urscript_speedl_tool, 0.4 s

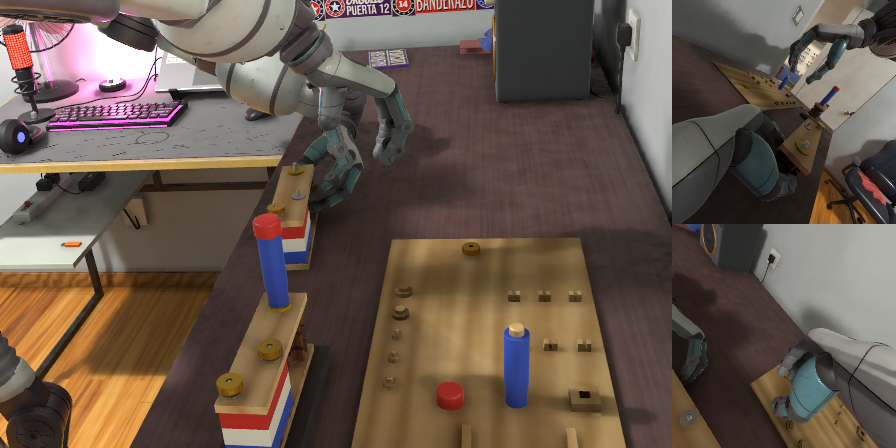R -3 454 1088, -1 100 -2, 95 2 33, 36, tips 21 30 153, 34 86 155, 9 87 154. L -115 590 1265, -68 38 -63, -68 -1 73, 38, tips 21 -28 153, 30 -85 154, 6 -88 154. Base. Camera 634, -4 46 89, 100 10 0

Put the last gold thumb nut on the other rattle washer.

speedl(in_tool([-0.048, 0.085, -0.010, -0.01, 0.00, -0.88]), a=5) # right
rq_move(177) # right
set_thumb([0.000, 0.000, 0.000]) # right
set_index([0.000, 0.000, 0.000]) # right
set_middle([0.000, 0.000, 0.000]) # right
speedl(in_tool([0.000, 0.000, 0.000, 0.00, 0.00, 0.00]), a=5) # left
rq_move(205) # left
set_thumb([0.000, 0.000, 0.000]) # left
set_index([0.000, 0.000, 0.000]) # left
set_middle([0.000, 0.000, 0.000]) # left
set_base([0.000, 0.000, 0.000])
